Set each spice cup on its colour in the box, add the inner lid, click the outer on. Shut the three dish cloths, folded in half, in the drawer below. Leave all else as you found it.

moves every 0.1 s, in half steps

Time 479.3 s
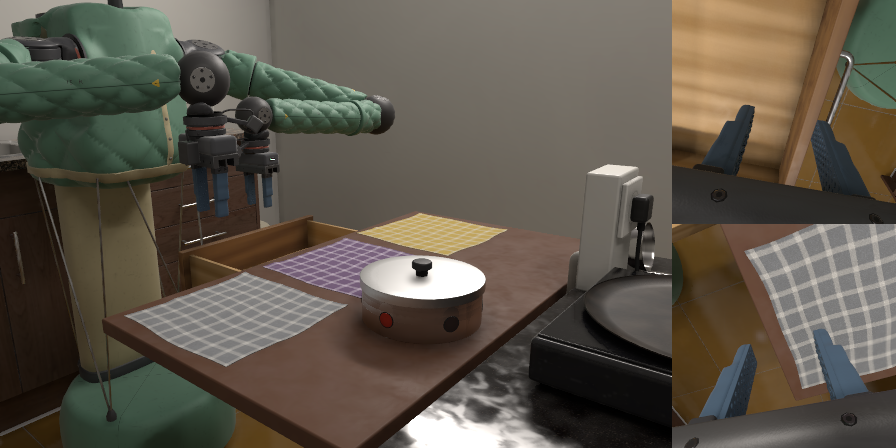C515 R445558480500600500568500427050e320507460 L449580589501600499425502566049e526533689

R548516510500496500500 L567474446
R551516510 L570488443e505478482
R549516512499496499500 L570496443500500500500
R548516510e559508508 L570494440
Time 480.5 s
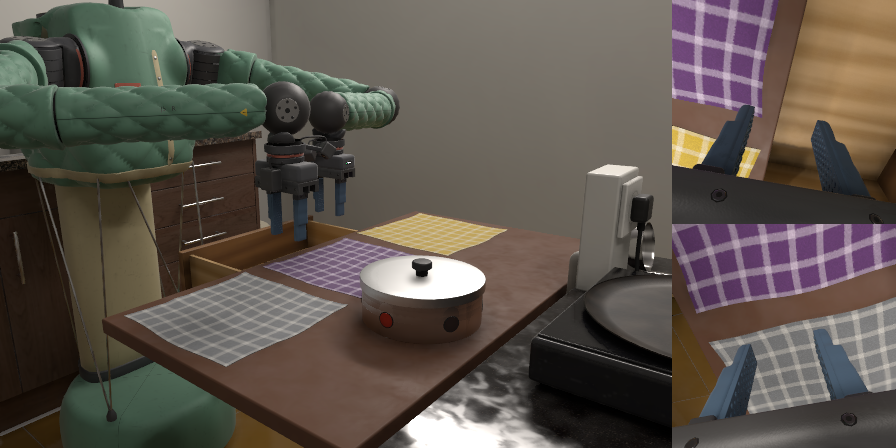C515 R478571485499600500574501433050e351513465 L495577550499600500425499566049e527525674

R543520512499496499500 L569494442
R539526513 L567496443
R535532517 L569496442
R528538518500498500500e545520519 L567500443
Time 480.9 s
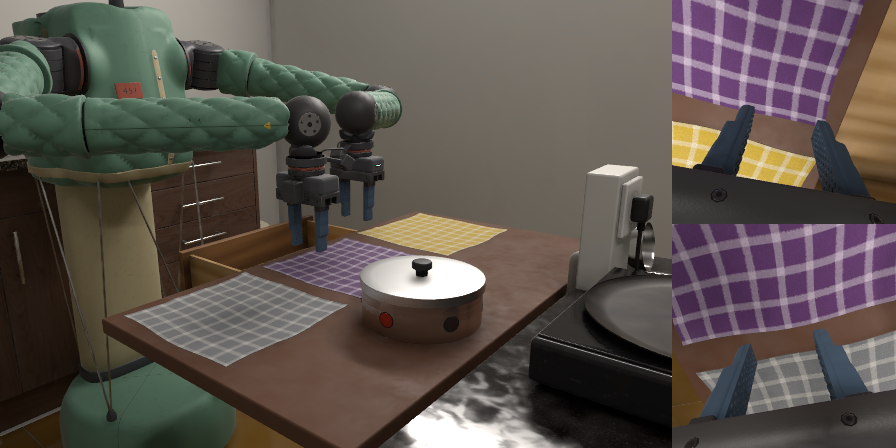C515 R486577488500600500575500434050e360516468 L510577538499600500425499566049e526524665

R522542518 L563516444e488504440
R516540518 L554534453e487510444
R512536519 L539544466
R509526513 L522546482
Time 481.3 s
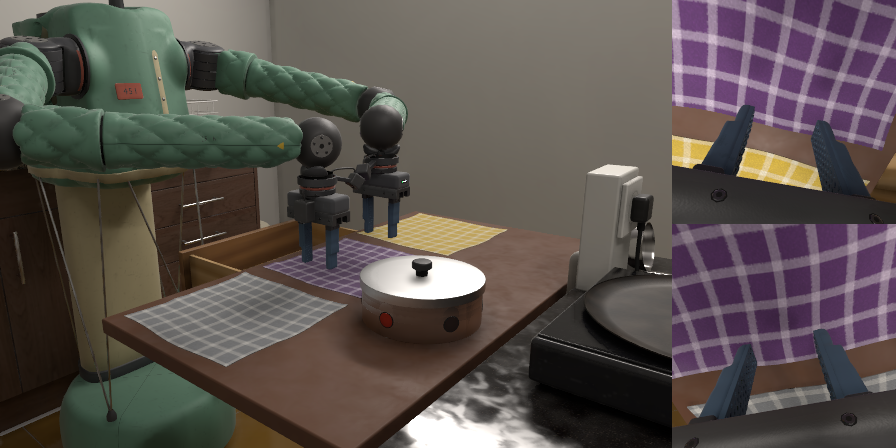C515 R489585491500600500576500435050e365519470 L520583529499600500425499566049e524525656

R505516509 L509534492
R501510507 L504522496
R498504504
hold
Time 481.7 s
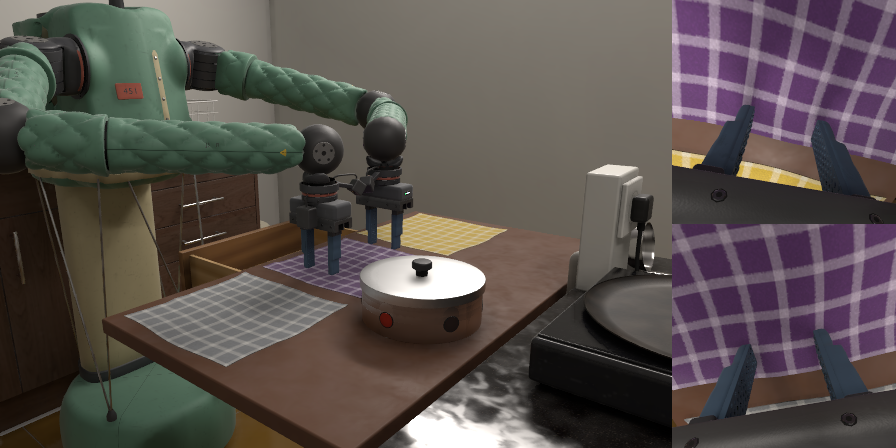C515 R490589492500600500576500435050e365521471 L521589528500600500425500566049e523527655

hold
L499498501
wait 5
R499500501 L497500500
R497506500 L499506499
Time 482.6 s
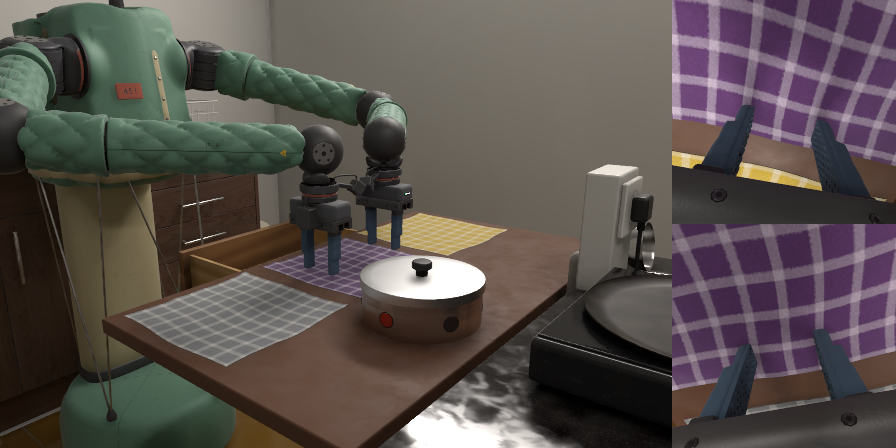C515 R490589492500600500576500435050e365521471 L521589528500600500425500566049e523527655

R497510500 L499508499
R500508500500502500500 L497508500501500499500
hold
R499498501 L499498501
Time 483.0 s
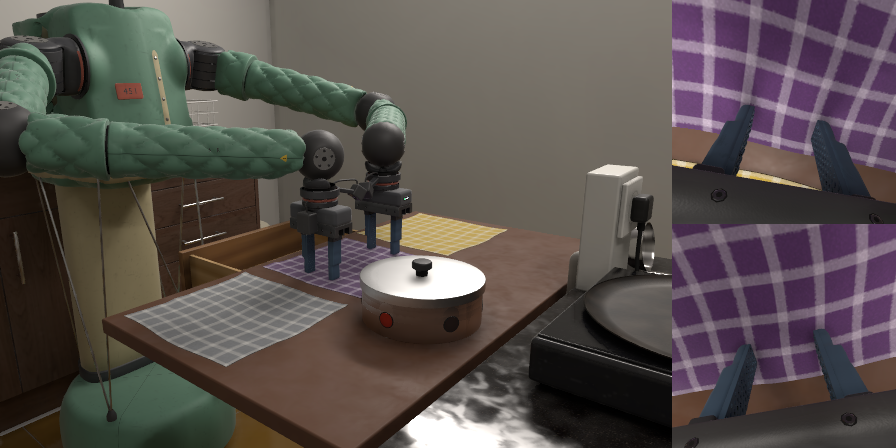C515 R490591492500600500575500434050e366522472 L521591527500600500425500566049e523528654

hold
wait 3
R499498501 L499498501
R499502501 L499500501
R499504501 L499504501
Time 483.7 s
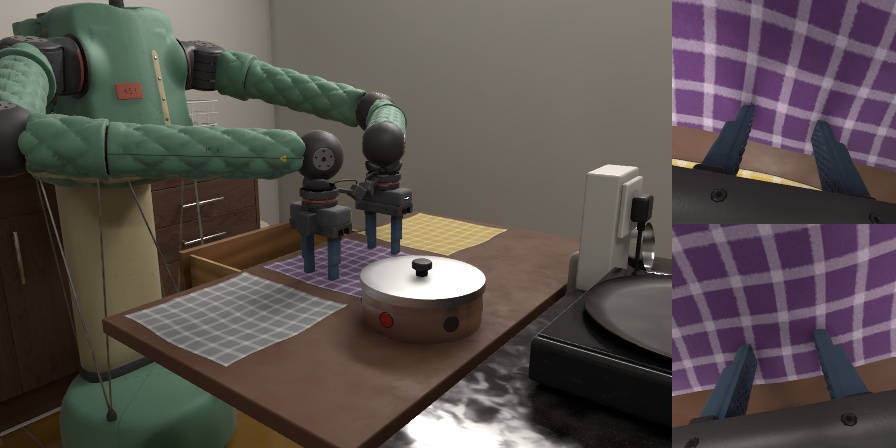C515 R490591492500600500575500434050e365523471 L521591527500600500425500566049e523528654

R499504501 L499504501
R499502501 L499504501
R499504501 L499504501
hold
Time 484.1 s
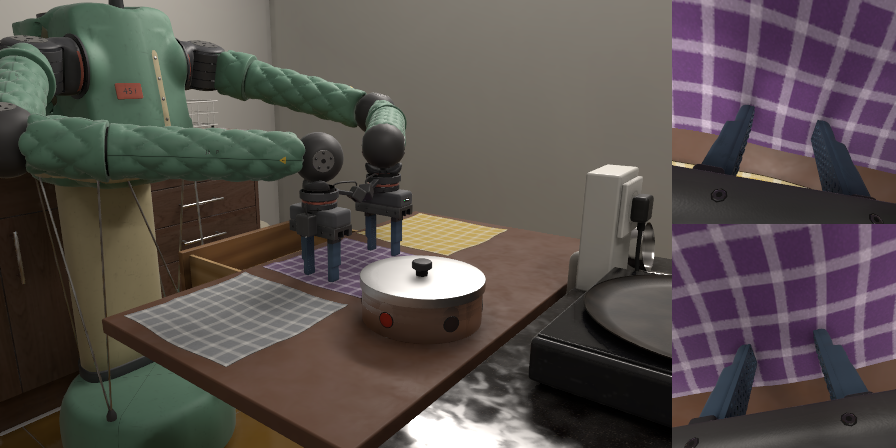C515 R490592492500600500575500434050e366523472 L521592528500600500425500566049e523529654

hold
R499506501
hold
R499504501
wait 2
R499504501500500500497 L499502501500500500497
hold
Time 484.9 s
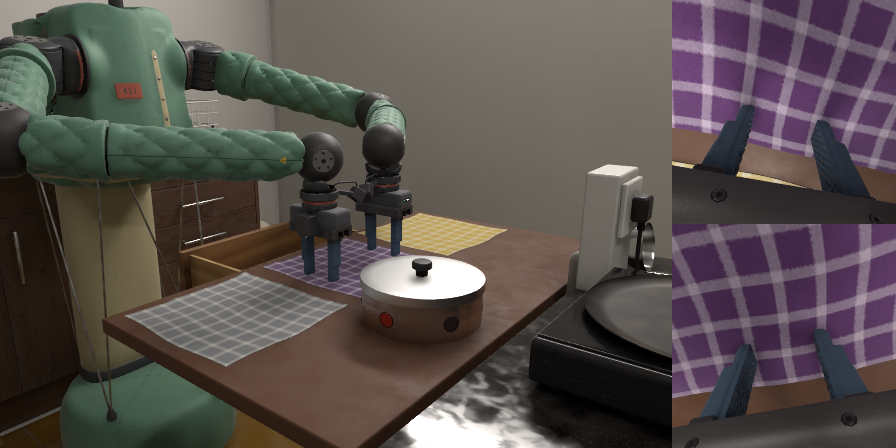C515 R490592492500600500575500434050e366523472 L521592528500600500425500566049e523529654

hold
R499504501500500500497 L499502501500500500497
hold
R499502501500500500497 L499502501500500500497
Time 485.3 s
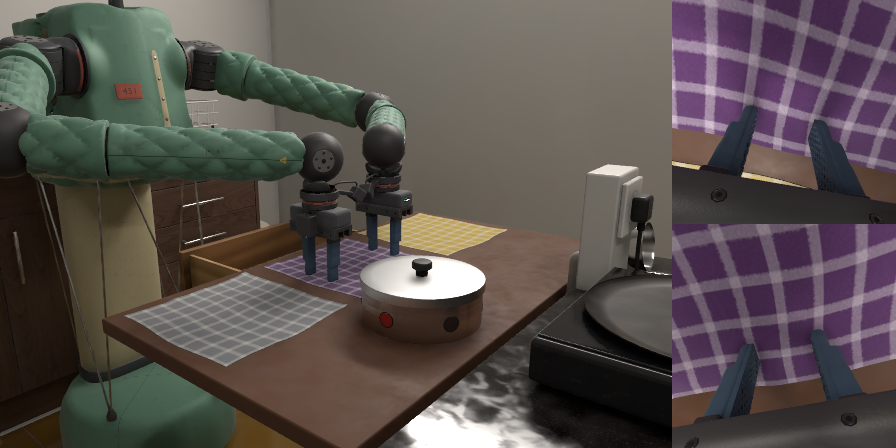C515 R490592492500600500575500434045e366523472 L521592527500600500425500566044e523529654

hold
R499504501500500500497 L497502503500500500497
hold
R497502503500500500497 L497504503500500500497
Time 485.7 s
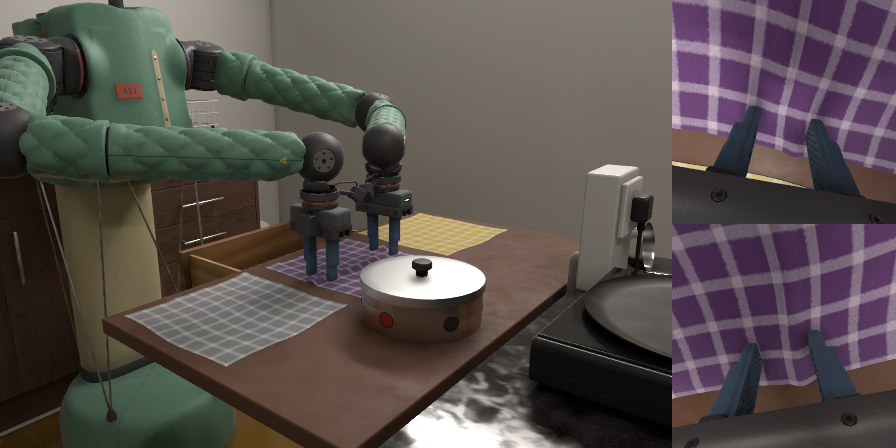C515 R490592492500600500575500434040e366523472 L521592527500600500425500566039e523529654

hold
R499504501500500500497 L499502501500500500497
hold
R499504501500500500497 L499502501499500501497
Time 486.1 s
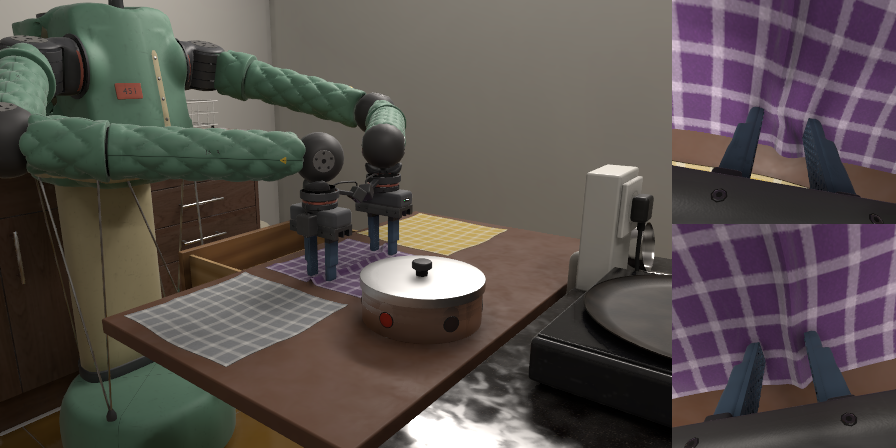C515 R490592492500600500575500434035e366523472 L521592527500600500425500566035e523529654

hold
R497502503500500500497 L499504501500500500497
hold
R499504501500500500497 L499502501500500500497
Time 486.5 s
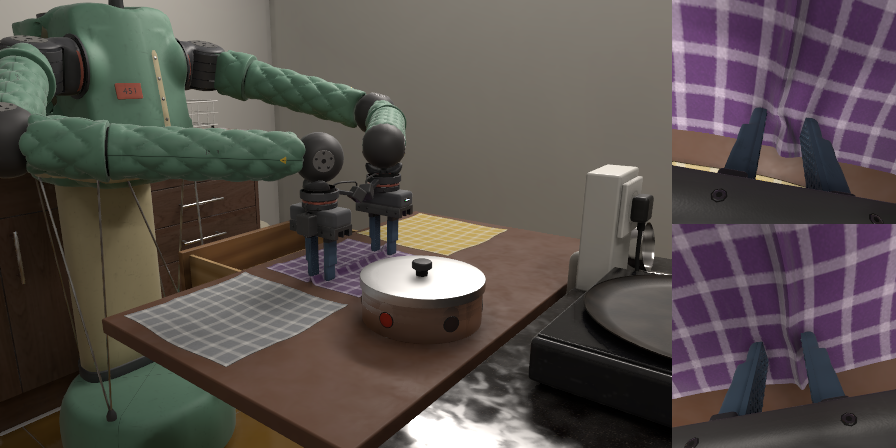C515 R490592492500600500575500434030e366523472 L521592527500600500424500566030e523529654

hold
R499504501500500500497 L497504503500500500497
hold
R499504501500500500497 L497502503500500500497
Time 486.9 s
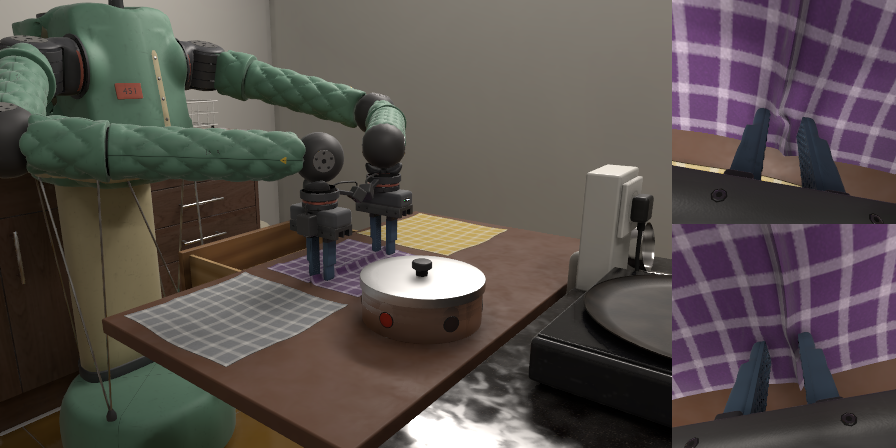C515 R490592492500600500575500434025e366523472 L521592527500600500424500566024e523529654

hold
R497504503500500500497 L499504501500500500497
hold
R499502501500500500497 L499504501500500500497
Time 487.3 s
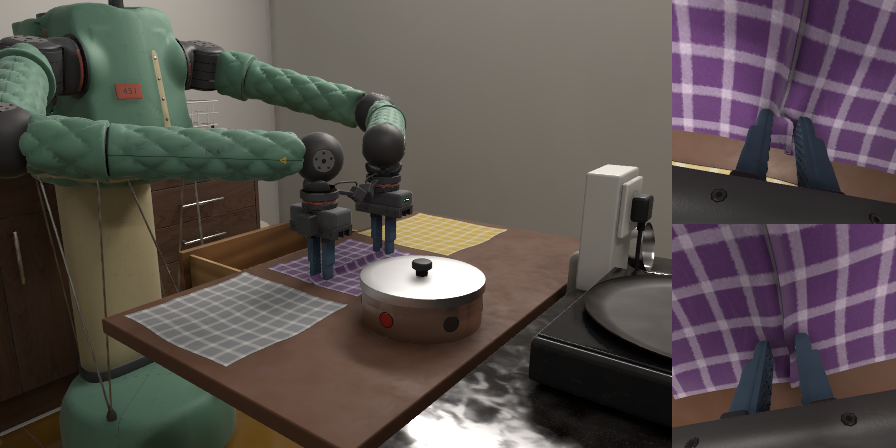C515 R490592492500600500575500434020e366523472 L521592527500600500424500565020e523529654

L499502501
R499504501500500500497 L499502501500500500497
L499504501
R497504503500500500497 L499504501500500500497
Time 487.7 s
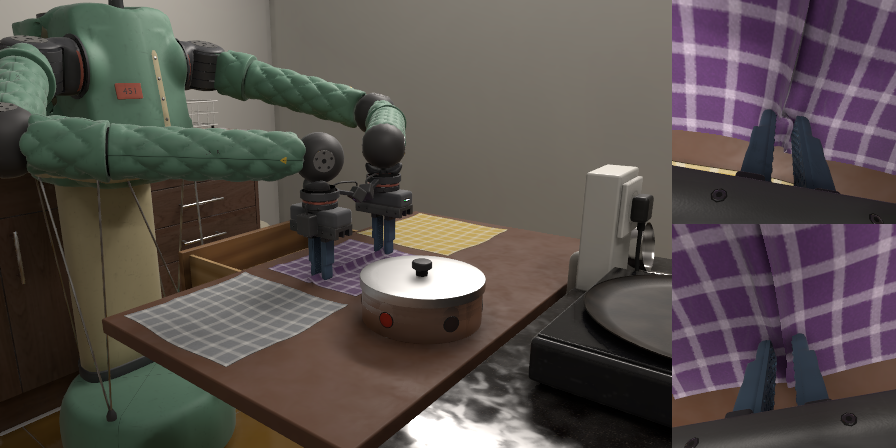C515 R490592492500600500575500434015e366523472 L521592527500600500424500565015e523529654

hold
R497504503500500500497 L497502503500500500497
hold
L499504501500500500497
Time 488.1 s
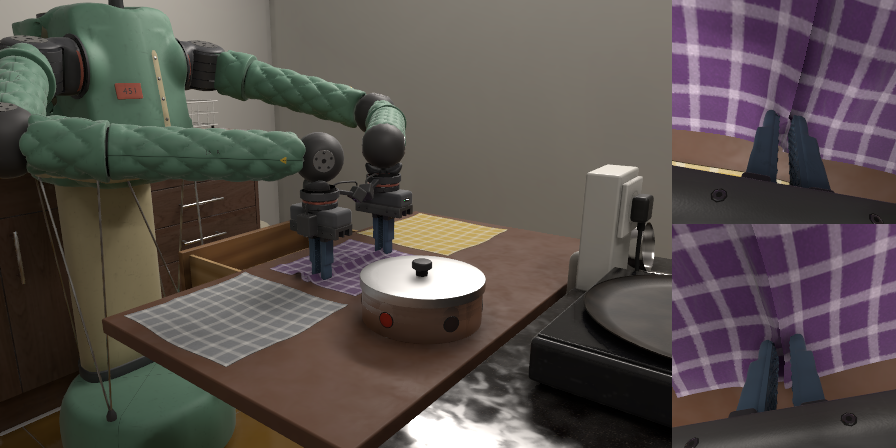C515 R491592492500600500575500434012e366523472 L521592527500600500424500565010e523529654

hold
L499502501
hold
hold
hold
L499504501
hold
hold
L499502501
hold
hold
L499504501
hold
L499502501
hold
hold
L499504501
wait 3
R499504501500500500496 L499504501500500500497
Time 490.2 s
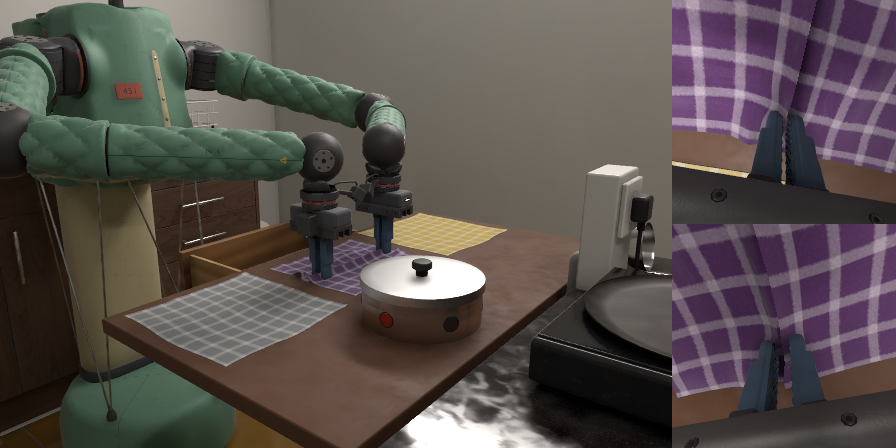C515 R491592492500600500575500434012e366523472 L521592527500600500424500565005e523529654

hold
hold
R496504501500500500497
hold
